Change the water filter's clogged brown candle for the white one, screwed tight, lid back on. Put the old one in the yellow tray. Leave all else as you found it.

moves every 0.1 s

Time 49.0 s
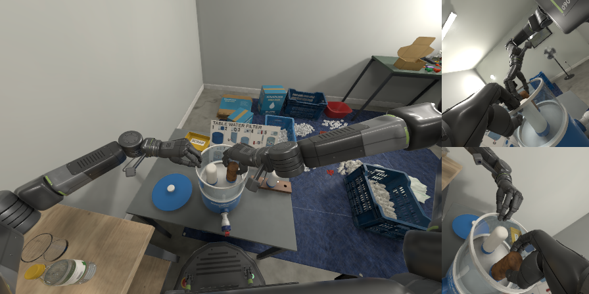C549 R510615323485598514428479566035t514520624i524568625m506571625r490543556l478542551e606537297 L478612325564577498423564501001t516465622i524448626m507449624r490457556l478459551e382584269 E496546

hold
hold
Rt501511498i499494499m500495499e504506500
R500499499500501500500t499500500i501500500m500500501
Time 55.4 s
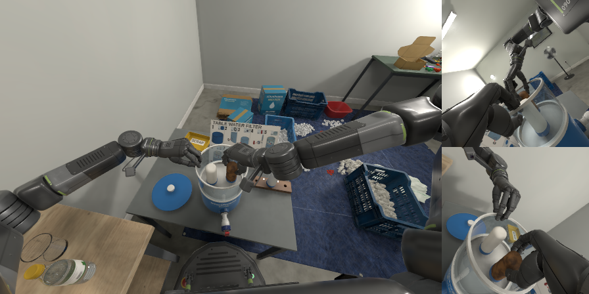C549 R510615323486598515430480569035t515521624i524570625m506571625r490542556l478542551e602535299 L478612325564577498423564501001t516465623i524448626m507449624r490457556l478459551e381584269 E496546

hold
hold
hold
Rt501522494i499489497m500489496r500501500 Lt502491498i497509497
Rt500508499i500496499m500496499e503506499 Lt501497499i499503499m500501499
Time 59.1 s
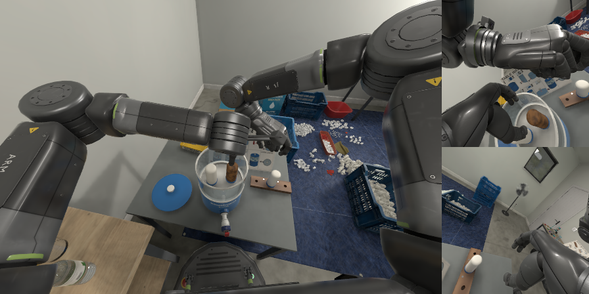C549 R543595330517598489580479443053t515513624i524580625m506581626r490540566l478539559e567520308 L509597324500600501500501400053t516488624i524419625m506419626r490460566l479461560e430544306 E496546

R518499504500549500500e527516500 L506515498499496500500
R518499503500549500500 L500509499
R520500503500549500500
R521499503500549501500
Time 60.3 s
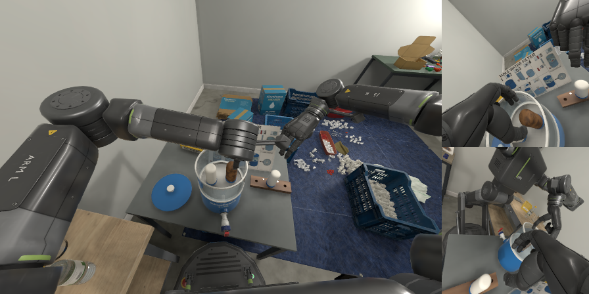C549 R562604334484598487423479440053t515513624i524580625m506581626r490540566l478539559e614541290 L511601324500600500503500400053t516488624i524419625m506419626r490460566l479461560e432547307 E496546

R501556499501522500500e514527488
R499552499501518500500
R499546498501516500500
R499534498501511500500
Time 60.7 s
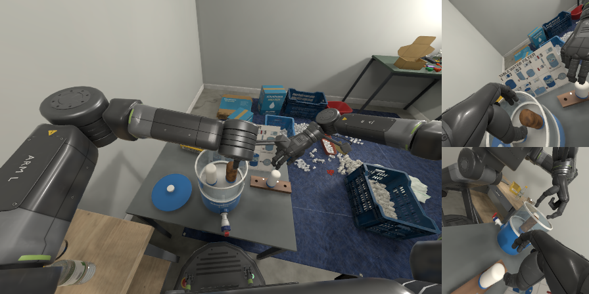C549 R563628334480598493408479467053t515513624i524580625m506581626r490540566l478539559e618551286 L511601324500600500503500400053t516488624i524419625m506419626r490460566l479461560e432547307 E496546

R500523498501507500500
R500511499500504500500
hold
R499499499
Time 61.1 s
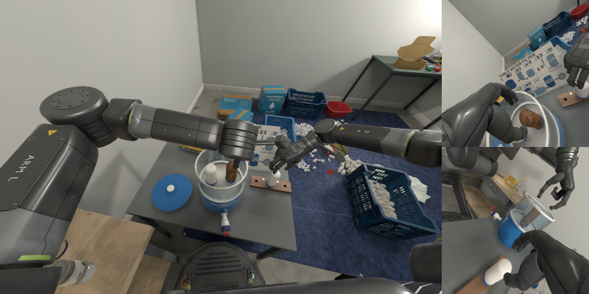C549 R563634334480598494406479474053t515513624i524580625m506581626r490540566l478539559e618554285 L511601324500600500503500400053t516488624i524419625m506419626r490460566l479461560e432547307 E496546

hold
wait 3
R498498499 L498499499
R497498499 L497499499
hold
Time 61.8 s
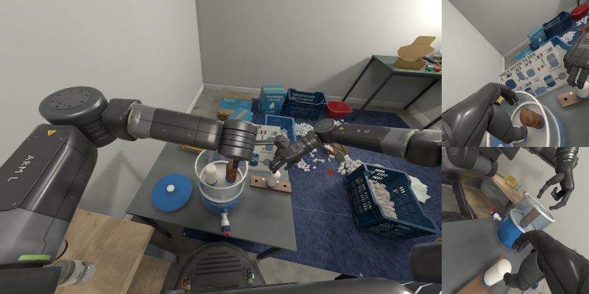C549 R562634334480598494406479474053t515513624i524580625m506581626r490540566l478539559e618554285 L510601324500600500503500400053t516488624i524419625m506419626r490460566l479461560e432547307 E496546

hold
hold
R499503499 L500504499
R498508500 L500509499
R497516500 L499518499
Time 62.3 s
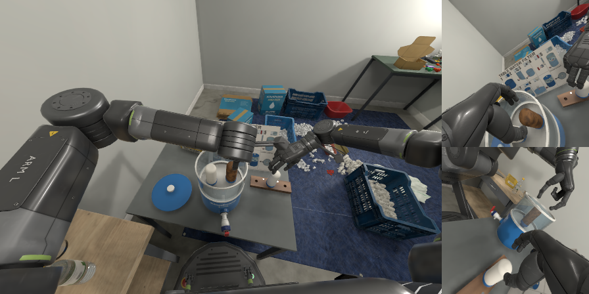C549 R562635334480598494406479474053t515513624i524580625m506581626r490540566l478539559e618554286 L510602324500600500503500400053t516488624i524419625m506419626r490460566l479461560e432548307 E496546

R497522500 L499523499
R498522499 L499524499
R499518499 L499520499e503509500
R500512500501500500500 L499514499
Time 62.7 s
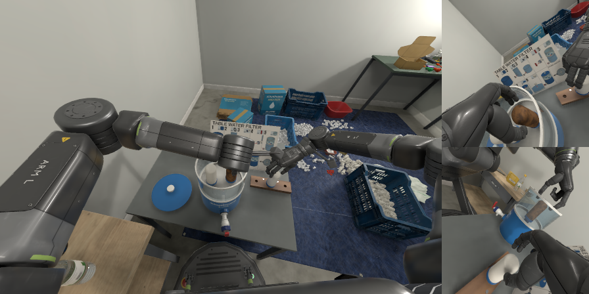C549 R562643334480598494406479474053t515513624i524580625m506581626r490540566l478539559e616559288 L510611324500600500503500400053t516488624i524419625m506419626r490460566l479461560e432553307 E496546

R499508499 L500509499
R499504499 L499505499
hold
hold
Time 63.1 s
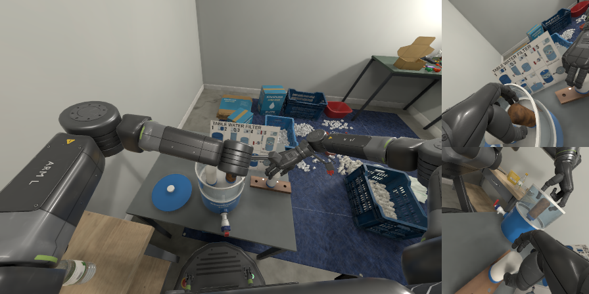C549 R561647334480598495406479474053t515513624i524580625m506581626r490540566l478539559e615560289 L510615324500600500503500400053t516488624i524419625m506419626r490460566l479461560e433555307 E496546

hold
Rt500503500i500497500m500497500 Lt499497500i500503500m500503500
Rt500505500i500495500m500495500 Lt499495500i500505500m500505500
Rt500505500i500495500m500495500 Lm500505500
Rt500505500i500495500m500495500 Lt500495500i500505500m500505500
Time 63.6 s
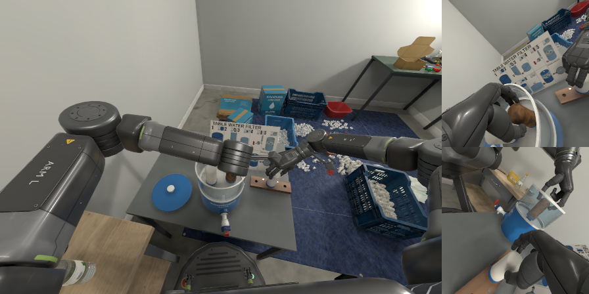C549 R562647334480598495406479474044t515517625i524576625m506576626r490540566l478539559e615560289 L510615324500600500503500400045t515483624i524423625m506424625r490460566l479461560e433555307 E496546

Rt500504500i500495500m500495500 Lt500496500i500504500m500505500
Rt500499500i500495500m500495500 Lt500496500i500504500m500505500
Ri500495500m500495500 Lt500496500i500504501m500501500
Ri500497500m500500499 Lt500501500i500504501
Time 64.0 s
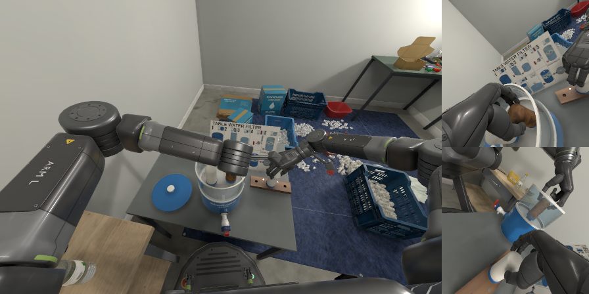C549 R561647334480598495406479474040t515516625i524570626m506571626r490540566l478539559e615560289 L510615324500600500503500400038t515480625i524428626m506427626r490460566l479461560e433555307 E496546

Rt500509499m500498499r500500499 Lt500501500i500505500
Rt501517497i499497499m500496498r500500497l501500498 Lt500494499i500502499m500505499l500500499
Rt501520497i499492498m500491498 Lt501486498i499504499m500507498r500500497l500500497
Rt501517497r500500497l501501497 Lt501489498i500501499m500505498l501500497
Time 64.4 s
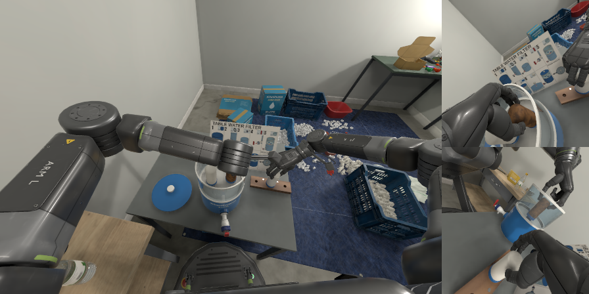C549 R562647334480598495406479474036t515520624i524570625m506572625r490540563l479539557e615560289 L510615324500600500503500400036t515479624i524429626m506428626r490460564l478461558e433555307 E496546

Rt501517497i499489498m500489497r500500497 Lt501490498i499503499r500500497
Rl500500498 Lt501489498i499505499m500506498r500500497l501499497
Rm500490497r500500497l500500498 Lt501488498i499506499m500507498
Ri498491497l500500498 Lm500508498r500500497
Lr500500497l500500498
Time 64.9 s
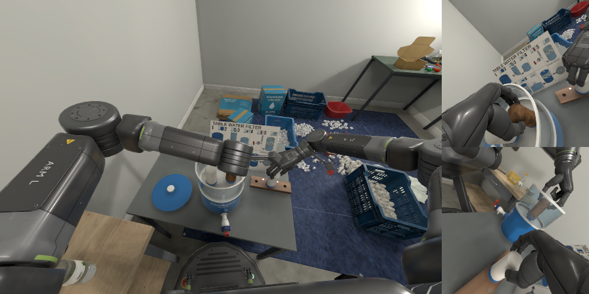C549 R561647334480598495406479474036t515519625i524569626m506571625r490540560l479540555e615560289 L510615324500600500503500400036t515479624i523429625m506427625r491460561l479460555e433555307 E496546

Rr500501497l500501498 Ll500500498
L499498499t501481496i499509498m500510497r500499497l500500498
L499496499t501478494i499510497m500512496l500499498
Ri499491498r500501499l500501498 L499494499t501477494i499511497
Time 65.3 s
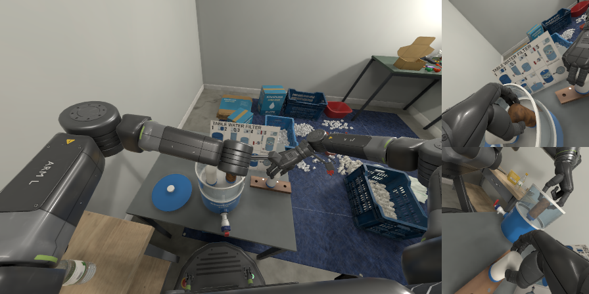C549 R562647334480598495406479474036t515519625i524569625m506571625r490541557l478541552e615560289 L510615324500600500503500400035t515478624i524429625m506428625r491459558l479460552e433555307 E496546

L499493499t502475493i499513497m500514496r499499499
L499493499t502472492i498514497m500515495l500499499
Rr499501499 Lt502471491m500516495r499499499
L499496499r500499499
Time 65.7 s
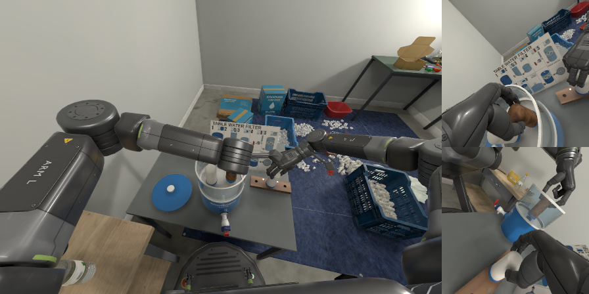C549 R562647334480598495406479474036t515519625i524569625m506571625r490542557l478542551e615560289 L510614324500600500503500400034t515478624i524430625m506428625r490458557l478458551e432554307 E496546

Lr500498499
hold
hold
L500497499
R499498499e501501500 Le501500501
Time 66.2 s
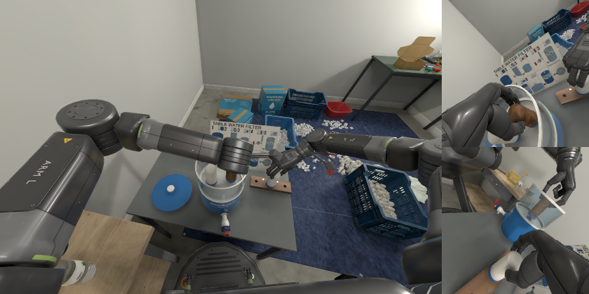C549 R562647334480598495406479474036t515519625i524569625m506571625r489542556l478542551e615560289 L510613324500600500503500400034t515478624i524430625m506428626r490457556l478458551e432554307 E496546

Re503503499 Le500503502
Re506506498 Le500506504
Re507508497 L499497499e500508505
R499497499e508510496 Le500510506
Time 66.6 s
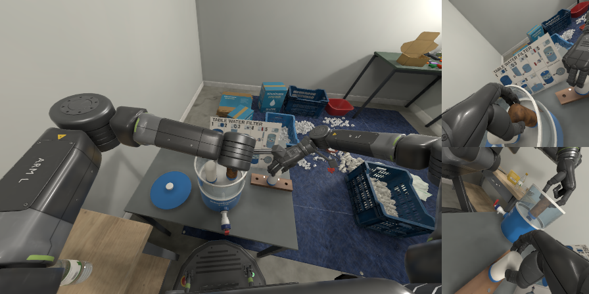C550 R562643333480598495406479474036t515519625i524569625m506571625r490542556l478542551e617558287 L511609323500600500503500400034t515478624i524430625m506428626r490457556l478458551e433552307 E496546

Re509511496 Le500511506
Re508512496 Le501512507
Re508513495 Le501512507
R499498499e508514496 Le502511506
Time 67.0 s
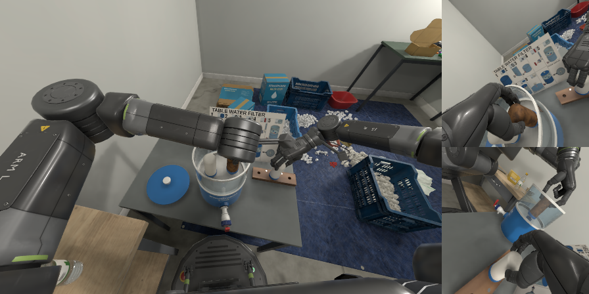C552 R562633328480598495406479474036t515519625i524569625m506571625r489542556l478542551e621553280 L511599318500600500503500400034t515478624i524430625m506428626r490457556l478458551e433547305 E496546

Re507513496 Le502511506
R500499499e505512497 L499499499e502510506
Re504509498 Le501507504
R499500499 L499499499
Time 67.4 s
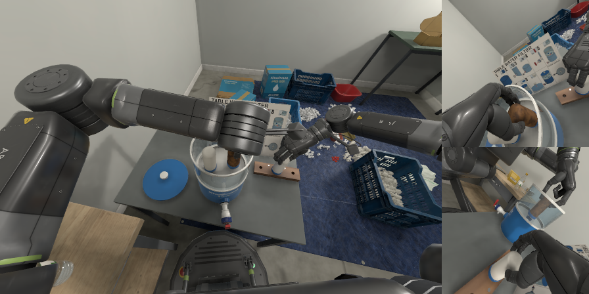C554 R562624323480598495406479474036t515519625i524569625m506571625r489542556l478542551e624548274 L511591313500600500503500400034t515478624i524430625m506428626r490457556l478458551e433542302 E496546

R499499499
hold
hold
hold
hold
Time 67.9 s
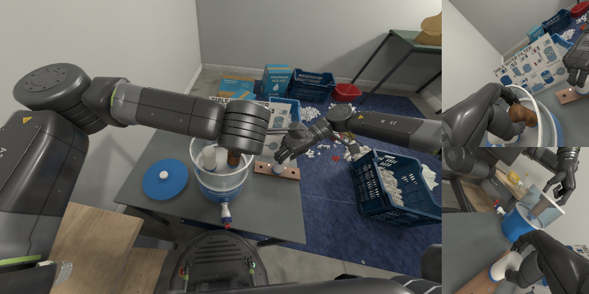C554 R562624323480598495406479474036t515519625i524569625m506571625r489542556l478542551e624548274 L511590313500600500503500400034t515478624i524430625m506428626r490457556l478458551e434542302 E496546

R499493499 L499492499t503473492m499515495e499491500
R499486499500499500500 L499484499t503476493i499512497m499514495e499480498
R499479499500492500500 L499470499t503478494i499511497m500513496e499473496
R499475499500484500500 L499458499t502479494i499510497m500512496e499464492
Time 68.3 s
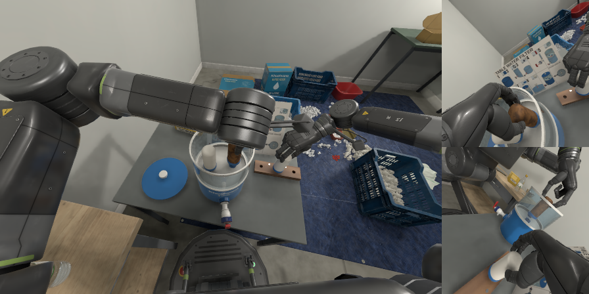C555 R562619322480598494407479470036t515519625i524569625m506571625r489542556l478542551e624547273 L511584313500600500503500400034t516478624i524430625m506428626r490457556l478458551e433535301 E496546

R498472500500473500500i499493499r500501500 L499450498t501480495i498509498m500511497e499456488
R498470501500465500500 L498447500e498460487
R498469501500461500500 L495449504500500499500t501481495e493463485
R498470500500460499500 L489456512500500498500i499509498e486470485
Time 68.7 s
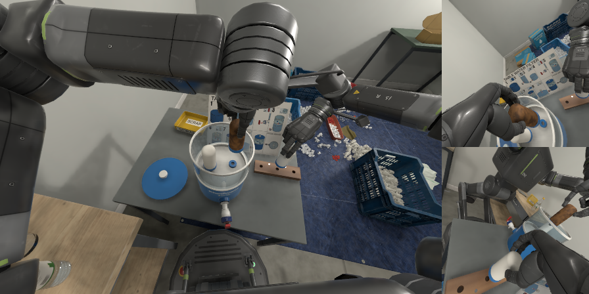C555 R562608323484598486427479435036t515519625i524569625m506571625r490543556l478542551e616543283 L511565313500600500503500400035t516478624i524429625m506428626r490457556l478458551e432519296 E496546

R498469500500460499500 L480470525501500496500t500482496e475486489
R498469499500460499500 L470487536502500495500m500510497e465507495
R498471500500460499500 L464498545502500494500
R497470500500460499500e472483518 L463499547502500494500
